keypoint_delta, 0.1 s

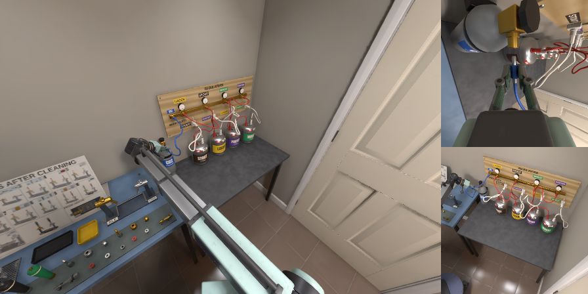R -346 595 731, 36 63 69, 52 -74 41, 14. Head -4 38. Camera 865, 0 62 79, 100 0 0

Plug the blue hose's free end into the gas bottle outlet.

R499500502508489506492511494 E499500
